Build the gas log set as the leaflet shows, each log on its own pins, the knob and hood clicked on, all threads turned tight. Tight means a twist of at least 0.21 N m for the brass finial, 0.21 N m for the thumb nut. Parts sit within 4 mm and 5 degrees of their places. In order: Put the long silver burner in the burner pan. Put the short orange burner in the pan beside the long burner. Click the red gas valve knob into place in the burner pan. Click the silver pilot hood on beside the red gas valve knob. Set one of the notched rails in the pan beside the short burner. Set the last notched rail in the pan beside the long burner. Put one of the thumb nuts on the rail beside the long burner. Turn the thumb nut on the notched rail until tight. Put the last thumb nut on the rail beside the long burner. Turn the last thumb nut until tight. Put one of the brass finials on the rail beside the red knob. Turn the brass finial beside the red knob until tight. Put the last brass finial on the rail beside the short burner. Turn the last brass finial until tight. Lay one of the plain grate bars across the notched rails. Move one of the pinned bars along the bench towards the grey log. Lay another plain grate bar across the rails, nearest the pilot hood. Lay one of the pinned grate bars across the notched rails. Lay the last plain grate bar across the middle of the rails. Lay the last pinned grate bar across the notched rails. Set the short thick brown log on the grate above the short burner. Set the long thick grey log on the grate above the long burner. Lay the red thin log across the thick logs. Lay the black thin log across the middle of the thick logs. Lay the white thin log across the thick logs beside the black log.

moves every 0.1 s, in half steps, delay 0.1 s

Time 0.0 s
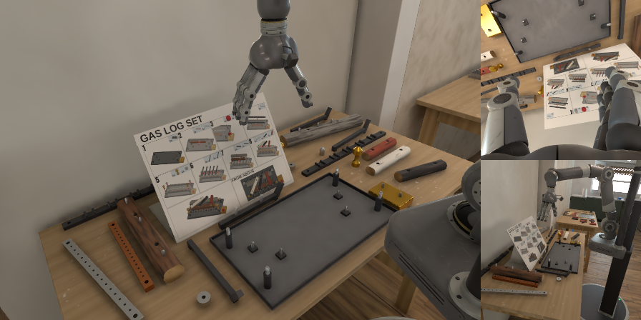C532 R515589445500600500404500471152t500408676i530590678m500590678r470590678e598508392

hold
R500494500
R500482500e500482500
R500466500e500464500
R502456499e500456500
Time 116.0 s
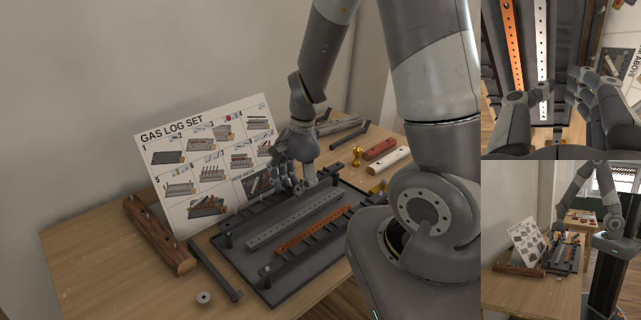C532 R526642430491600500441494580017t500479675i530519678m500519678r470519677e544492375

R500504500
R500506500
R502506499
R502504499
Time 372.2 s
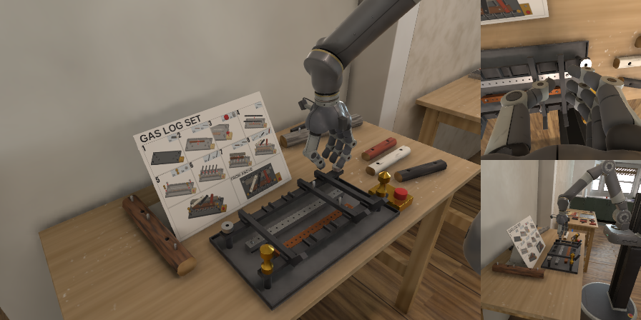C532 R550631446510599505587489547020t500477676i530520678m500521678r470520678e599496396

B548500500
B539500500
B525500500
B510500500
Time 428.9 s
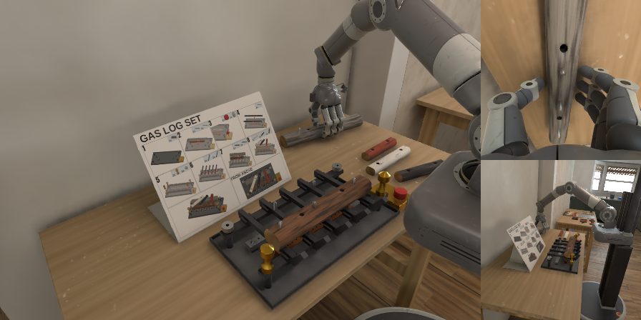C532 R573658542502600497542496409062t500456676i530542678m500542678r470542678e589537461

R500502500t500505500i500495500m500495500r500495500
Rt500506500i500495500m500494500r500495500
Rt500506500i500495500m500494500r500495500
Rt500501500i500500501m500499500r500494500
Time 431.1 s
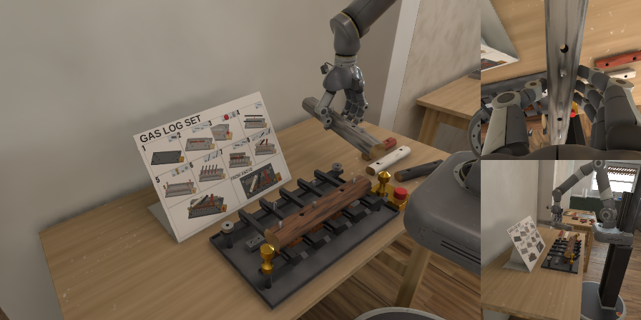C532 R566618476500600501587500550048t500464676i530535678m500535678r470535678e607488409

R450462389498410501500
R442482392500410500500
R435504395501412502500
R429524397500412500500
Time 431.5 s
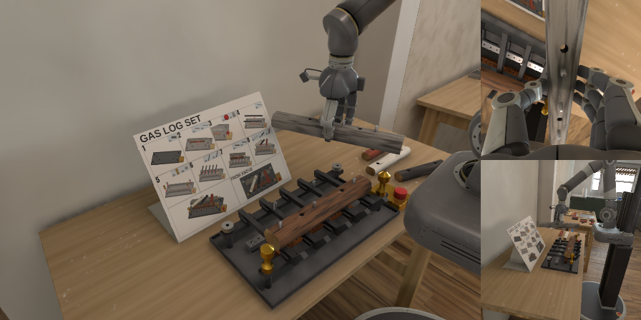C532 R554615452499600502535498593048t500464676i530535678m500535678r470535678e608485394

R425534403500412500500
R424538410500418500500
R424536417500424500500
R432532429501434502500
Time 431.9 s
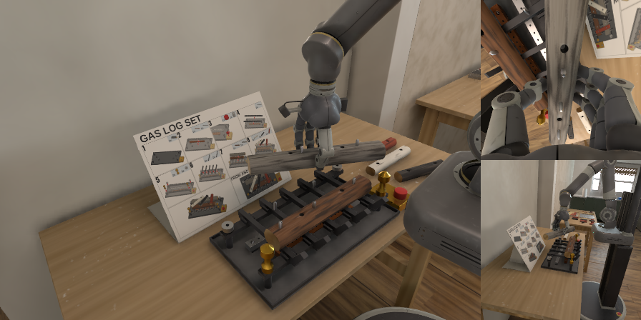C532 R537624431499600503472497596048t500464676i530535678m500535678r470535678e602486397

R440528445501446502500
R455520460500460500500
R470512474500476500500e482512525
R484504487501488502500
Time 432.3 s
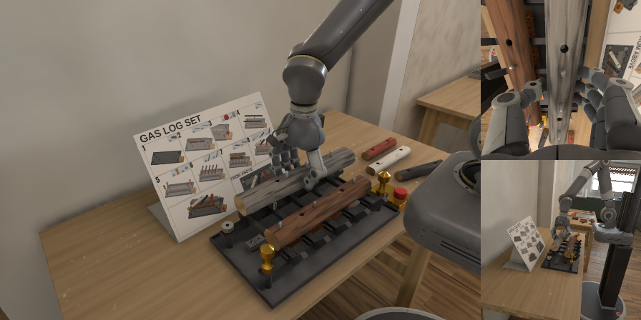C532 R527629421498600503443497582048t500464676i530535678m500535678r470535678e595489404

R495498498
hold
R502496499498500501500
hold
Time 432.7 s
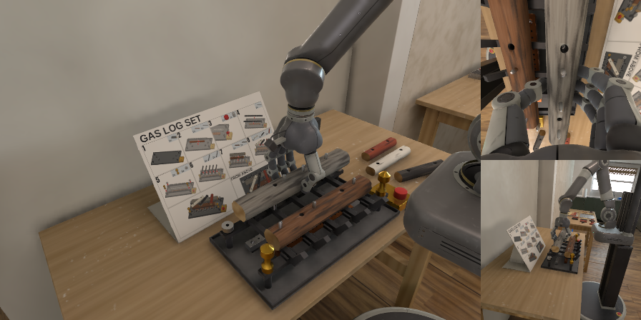C532 R526630421497600503441496581048t500464676i530535678m500535678r470535678e595489404

R500496500
hold
R501500502
R502504504
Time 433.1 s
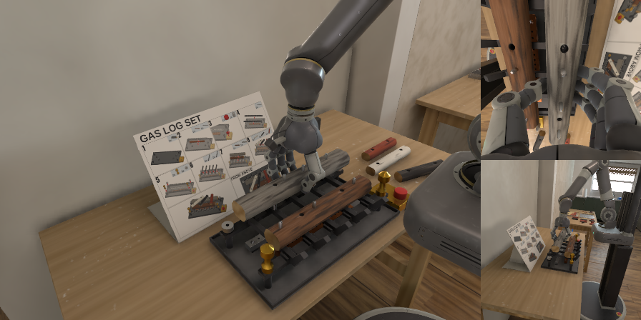C532 R526630421497600502441496581048t500464676i530535678m500535678r470535678e595489405

R500506504502500499500
R498506505
R500504506
R502506504499500498500
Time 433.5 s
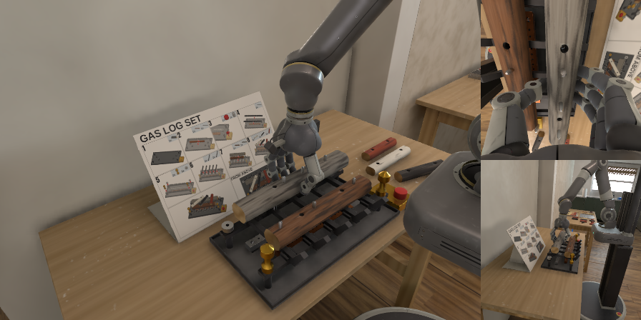C532 R526632422498600503441496581048t500464676i530535678m500535678r470535678e594490407

R503506501
R500508500
R500506500
R502506499
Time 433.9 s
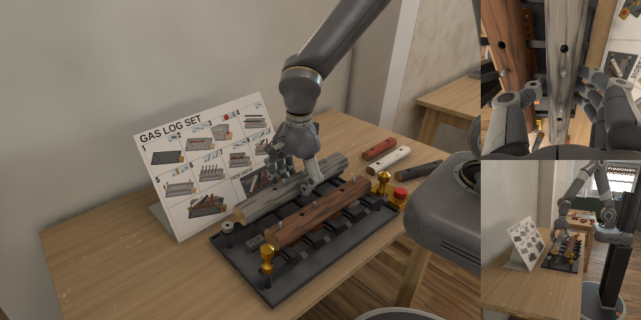C532 R526634423498600503441497581048t500464676i530535678m500535678r470535678e592491409

R502508499
R500508500
R500506500
R500506500
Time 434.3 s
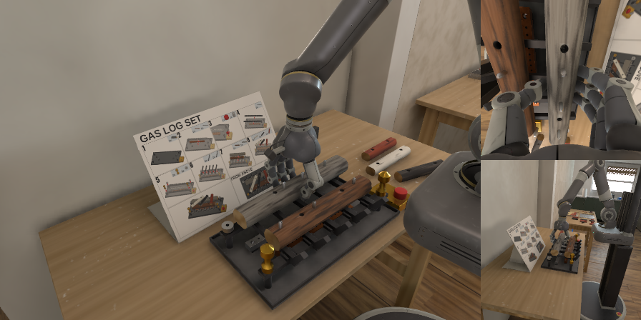C532 R526637423498600503441497581048t500464676i530535678m500535678r470535678e590492410

R502508499
R502508499
R500504500
R500500500
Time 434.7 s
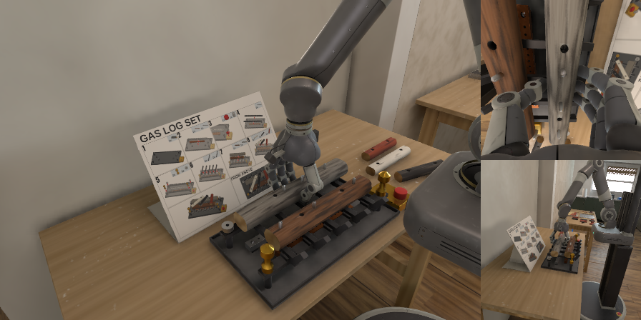C532 R526639423498600503441497581048t500464676i530535678m500535678r470535678e589493411

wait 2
R503500497t500518496i500490498m500490498r500490498
R504498494t500503500i500498500m500498500r500498500
Rt500499500i500501500m500501500r500501500
Rt500498500i500502500m500502500r500502500
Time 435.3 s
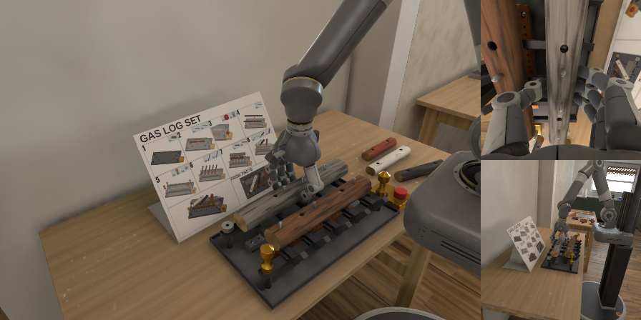C532 R527639422498600503441496581049t500463676i530535678m500535678r470535679e589493410

Rt500497500i500503500m500503500r500503500
Rt500495500i500504500m500504500r500504500
Rm500504499r500504499
Rt500497500m500502500
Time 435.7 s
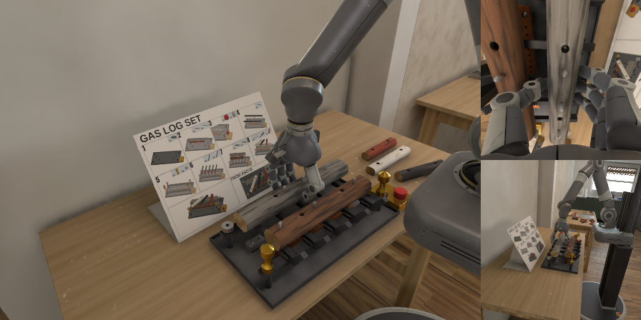C532 R527639422498600503441497581057t500459676i530540678m500540679r470540679e589493410

R500488500r500501500
R503468501
R514448514m500499500r500499500
R535436531t500501500i500499500m500498500
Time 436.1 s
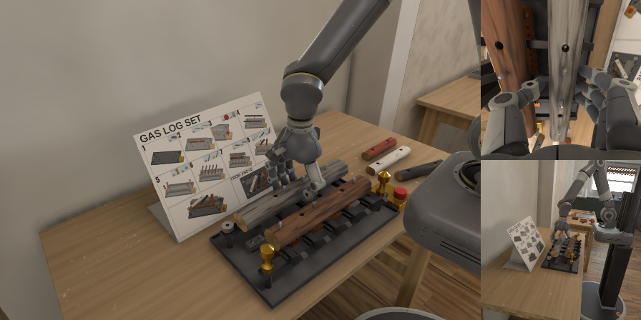C532 R528634422498600503441497581060t500457676i530541678m500541679r470541678e594490406

R557440554500500500500t500506500i500495500m500494500r500491500
R578452574r500490500
R590472586500500500500i500495500m500494500r500495500
R593488589t500506500i500495500m500494500r500496500
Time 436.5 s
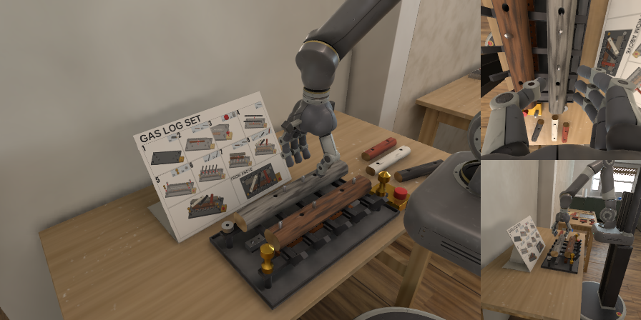C532 R542622436498600503441496581051t500462676i530537678m500536679r470533678e606485396

R593504589i500494500
R592518587t500505499i500498499m500497499r500497499
R592528587t500512496i500494498m500493498r500493498
R592534587502498499500t500501500i500498500m500499500r500499500
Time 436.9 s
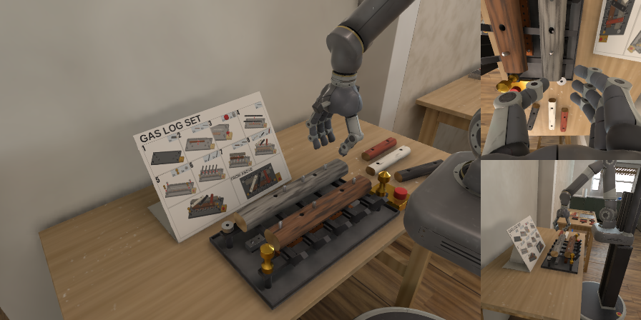C532 R562624455497600503441496581041t500467676i530532678m500531678r470531678e610486401

R592538585e527516565
R591542584i500501501
R589546584502500499500
R586546583t500499500
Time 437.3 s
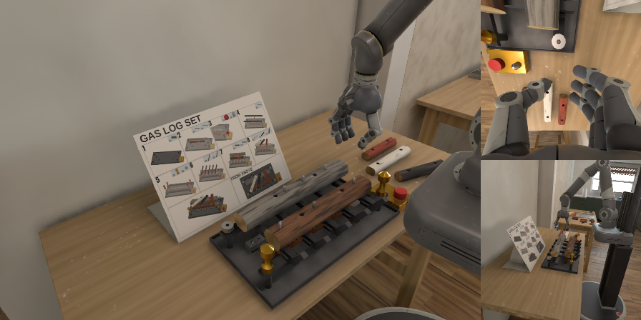C532 R583633474497600503441496580039t500468676i530530678m500530678r470530678e616491416

R586546583
R587546585
R585544580
R577538572
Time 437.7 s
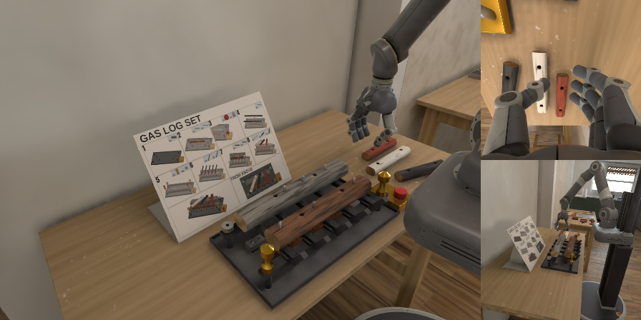C532 R602643493497600503441496580039t500467676i530530678m500530678r470530678e625500432

R559530558
R538520539
R519510520
R507504506503500501500
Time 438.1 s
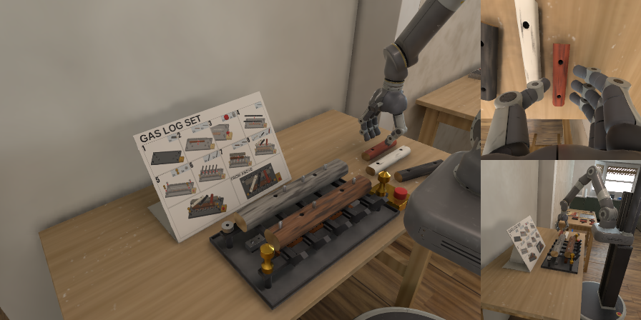C532 R614649504497600503441496580039t500467676i530530678m500530678r470530678e630505439

hold
hold
hold
hold
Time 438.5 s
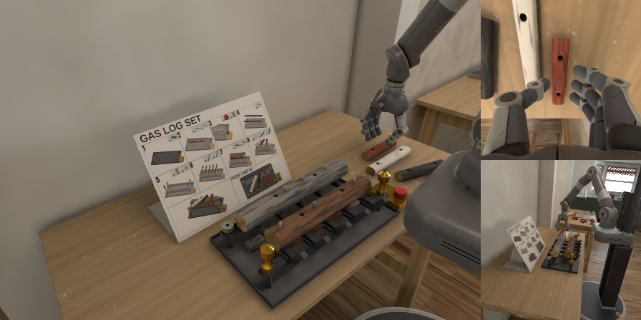C532 R615649505497600504441495580039t500467676i530530678m500530678r470530678e630505439

R498514501499500498500
R496528500
R496530500
R500526500
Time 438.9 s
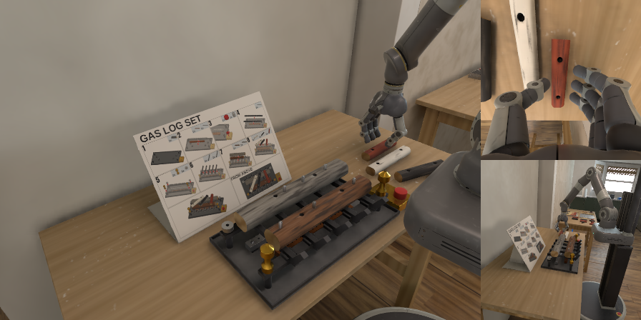C532 R614653505497600503441496580039t500467676i530530678m500530678r470530678e629508442

R500524500502500499500
R500522500
R500516500
R500508500i500496500m500495500r500496500
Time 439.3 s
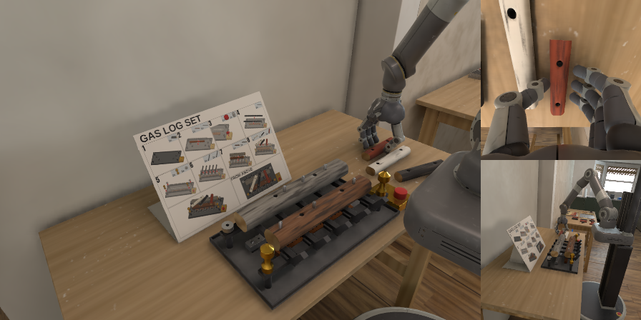C532 R614658505498600504441495580040t500467676i530530678m500530678r470530678e629510445

R501502497i500495500m500494500r500495500
R503502497i500495500
Ri500495500m500494500r500495500
Ri500495500m500499500r500495500
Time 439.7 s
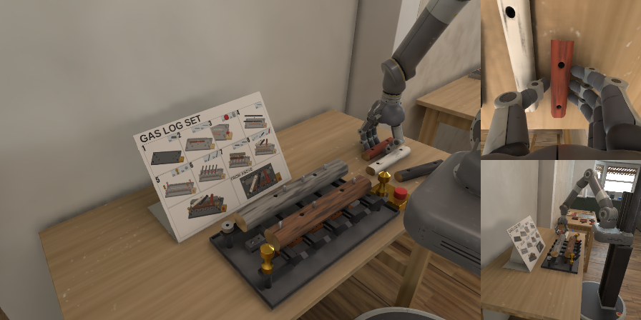C532 R614659504498600504440495580035t500467676i530526678m500525678r470526678e629510445

Ri500495500r500495500
R499500498i500499500r500499500
Rt500509498i500497499m500494499r500497499
Rt500519494i500492497m500489496r500493497
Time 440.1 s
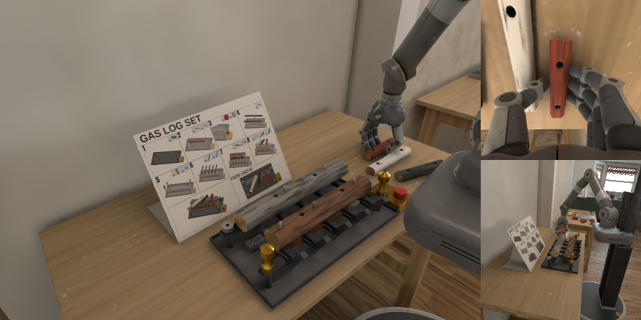C532 R614659504498600504440495580033t500467676i530523678m500523678r470523678e629510445

R500498500t500525491i500488496m500486495r500488496
R500486500
R497468497500498500500i500488496m500487496r500488496e507484480
R487452484500490500500t500523492
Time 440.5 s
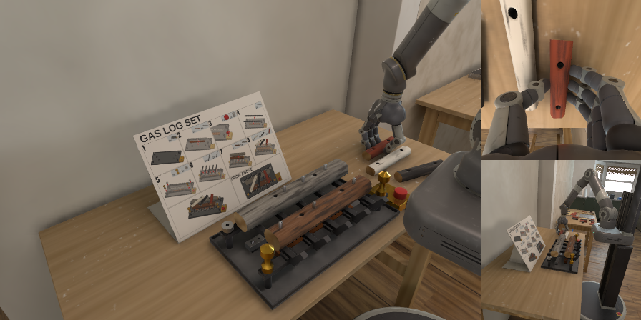C532 R614656504498600504440495580029t500469675i530522678m500522678r470522678e630508443

R475440465499478498500
R453440444499464498500
R438446424497452499500
R432450414497446499500
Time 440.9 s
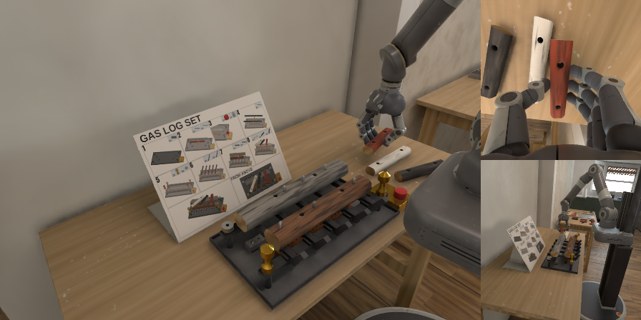C532 R606645494498600504425496566029t500469675i530522678m500522678r470522678e628501433

R428450411497444499500
R428450409498442501500
R428450409498442501500
R428450409498444501500
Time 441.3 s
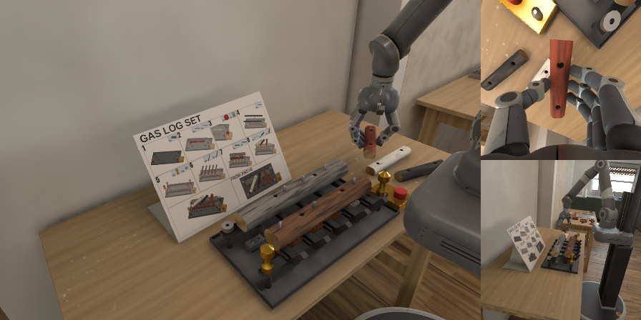C532 R589632472498600502402497522029t500469675i530522678m500522678r470522678e621489412

R426452410496442502500
R425458408496440502500
R425466408496442502500
R424476406498442501500
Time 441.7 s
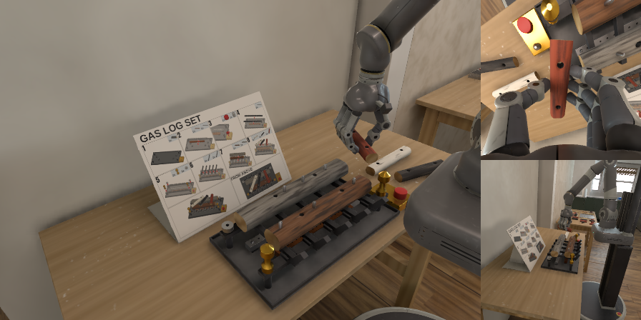C532 R573623451497600500403497477029t500469675i530522678m500522678r470522678e613484392

R426486410499442503500
R436496423497450503500
R448502437497460503500
R465504456497472503500
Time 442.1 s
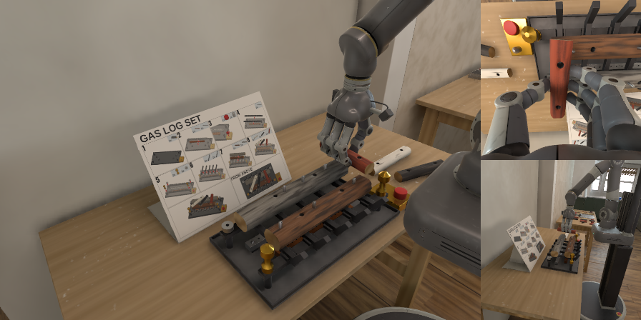C532 R559622434497600499418497443029t500469675i530522678m500522678r470522678e609484382

R476504473497484503500
R486502488498492501500
hold
hold
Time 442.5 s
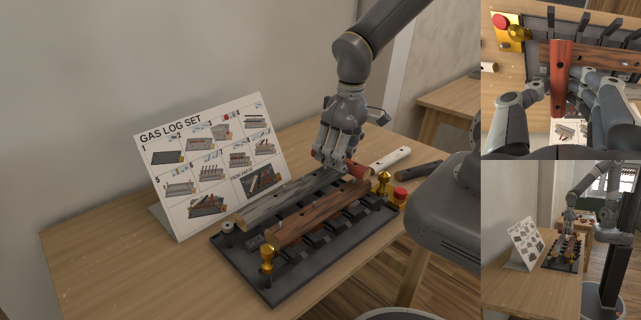C532 R556622430497600498423496436029t500469675i530522678m500522678r470522678e609484383

hold
R503502501
R504506498
R503508497502502499500
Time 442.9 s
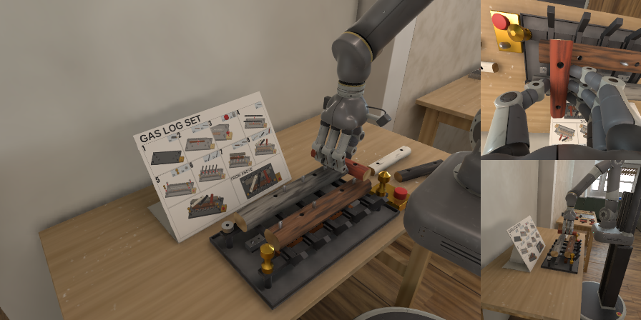C532 R556623430497600498423496436029t500469675i530522678m500522678r470522678e609484383

R501510497
R502510499
R501510502
R500510500
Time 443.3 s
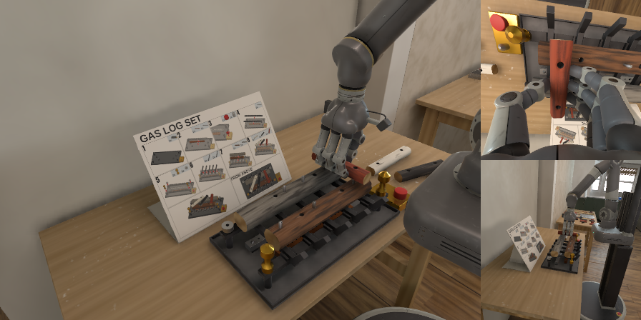C532 R556625430497600498423497437029t500469675i530522678m500522678r470522678e609484386

R499510498
R500512500
R501510502e508502529
R501510502e507502527
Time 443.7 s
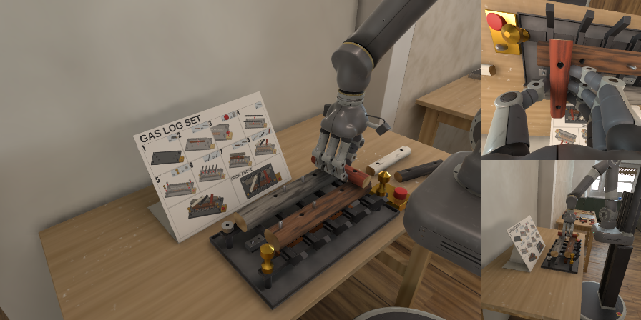C532 R556628429497600498423497437029t500469675i530522678m500522678r470522678e610484391

R501510502502502499500e503504523
R500510500e501504519
R500504500500500500500e502502510
R500502500e500502504
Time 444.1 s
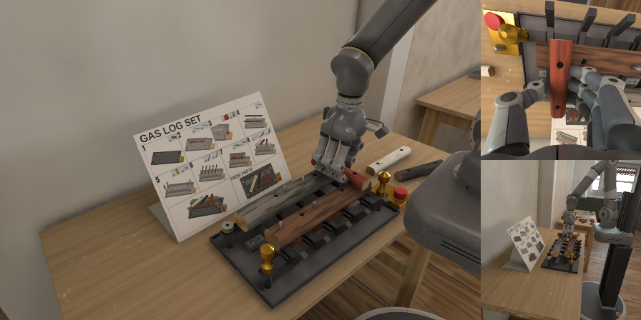C532 R556629430497600499422497437029t500469675i530522678m500522678r470522678e611484395

Re499502503
hold
Rt500516495i500491497m500491497r500491497
R499500503t500505499i500497499m500497499r500497499
R498498505t500499500i500501500m500501500r500501500
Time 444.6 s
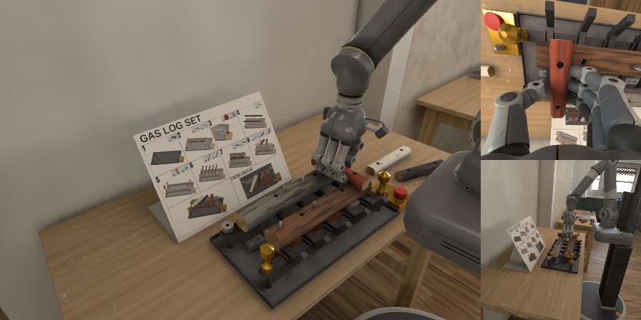C532 R556629430497600499422497437030t500469675i530522678m500522678r470522678e611485395

R498498505t500498500i500502500m500502500r500502500
Rt500497500i500504500m500504500r500504500
Rt500497500i500504500m500504500r500504500
Rm500503500r500503500
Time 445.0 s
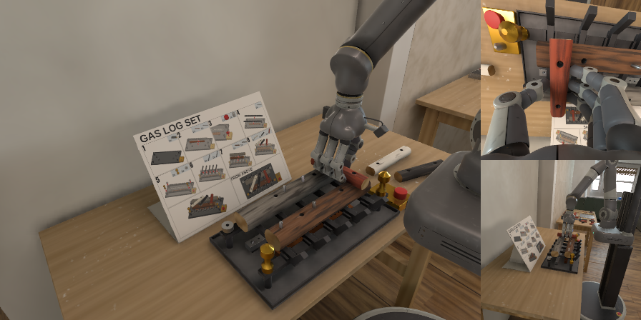C532 R556629430497600499422497437036t500466676i530525678m500525678r470525678e611485395

R502496499t500499500i500505500m500506500r500505500
R502480499t500502500r500505500
R503464501500502500500t500502500i500504500
R509450507499508498500
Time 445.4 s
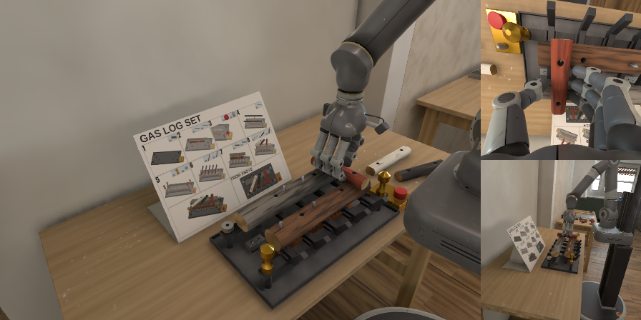C532 R556625430497600499422497438042t500466676i530530678m500531678r470531678e610484387

R521446519499518498500t500499500i500503500m500502500r500502500
R543468541500536500500i500502500
R567496557500552500500
R585516569499564498500
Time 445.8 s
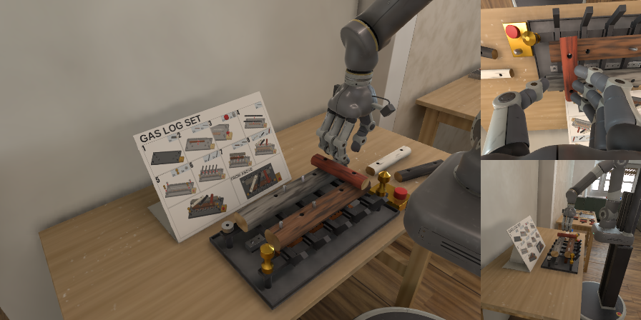C532 R566618439497600500408497460044t500465676i530533678m500533678r470533678e607484376

R593528568499570498500
R595540562502572499500
R597548557502572499500
R598550553501570497500
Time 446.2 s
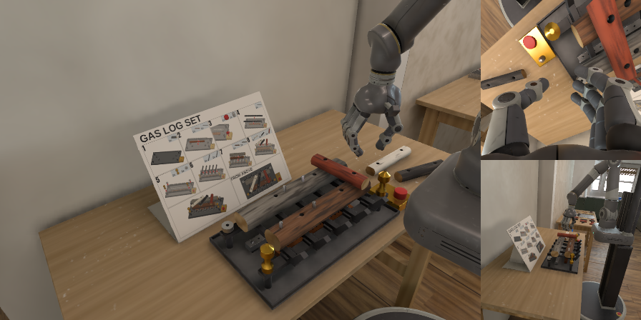C532 R584625451497600500400497507045t500465676i530533678m500533678r470533678e612483387

R600550547501570497500
R602550542502570499500e553516560
R604548537504568498500e552520552
R606550532504568498500e547520550
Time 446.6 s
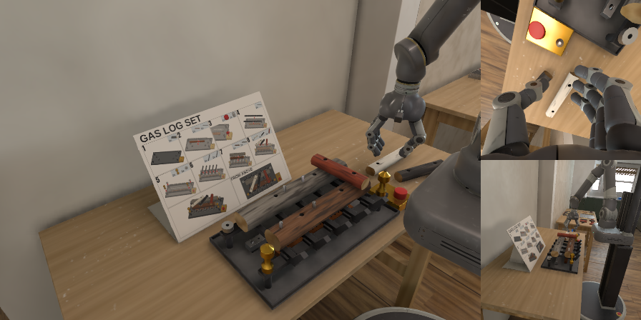C532 R609637462498600501422497562045t500465676i530533678m500533678r470533678e627488406

R604550526502568499500
R595544521502560499500
R582536516502550499500
R558526509502536499500
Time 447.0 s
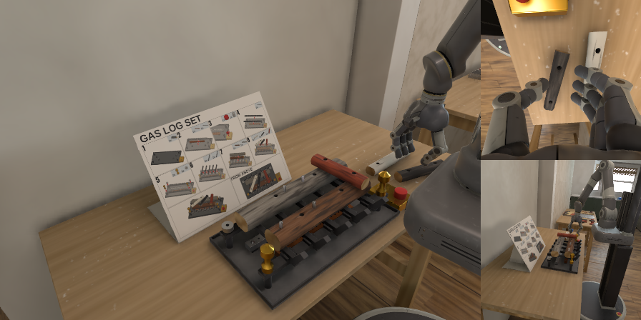C532 R630647467498600503458497591045t500465676i530533678m500533678r470533678e636492416

R535516505502522499500
R516508502501510497500
hold
hold
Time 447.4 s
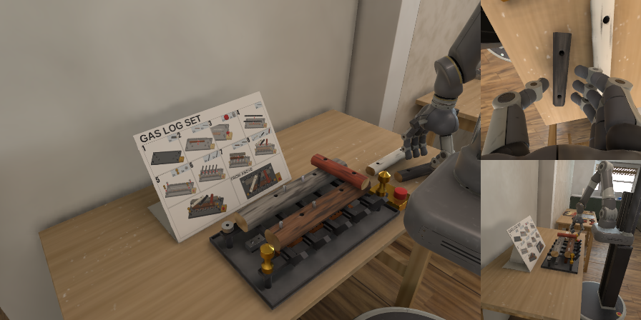C532 R635649468498600503468496595045t500465676i530533678m500533678r470533678e638494418

hold
R497516499
R496534500503500501500
R496540500
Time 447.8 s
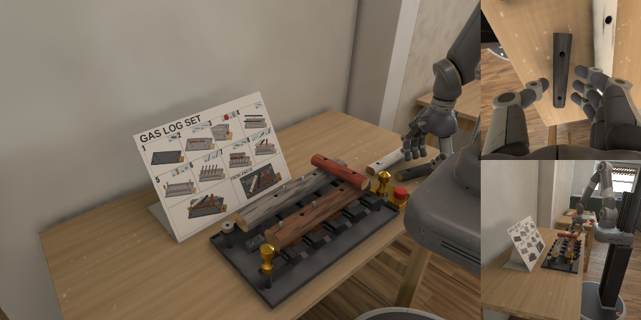C532 R634652468499600504467496594045t500465676i530533678m500533678r470533678e638494419

R498538501
R500526500
R500512500t500504500i500496500m500495500r500496500
Ri500495500r500495500
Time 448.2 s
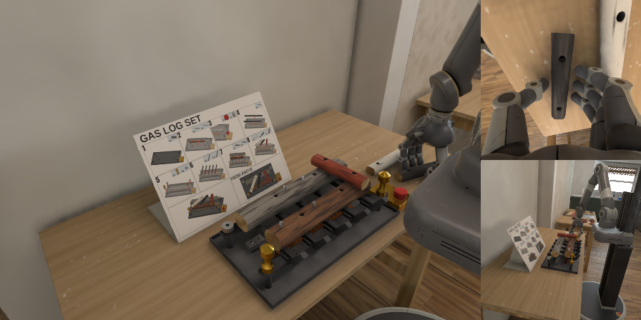C532 R634659468498600504467495594044t500465676i530533678m500532678r470532678e639499427

R500500500t500504500i500495500m500495500r500495500
Rt500504500i500495500m500495500r500495500
Rt500504500i500495500m500495500r500495500
Rt500504500i500495500m500495500r500495500
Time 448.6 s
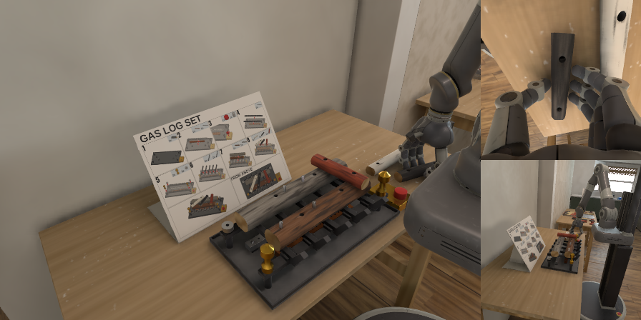C532 R634659468498600505467495594033t500470676i530526678m500526678r470526678e638499427

Rt500499500i500495500m500499500r500499500
Rt500508498i500496499m500496499r500496499
Rt500517494i500493497m500491497r500492497
R497500499t500525491i500490496m500488496r500488496
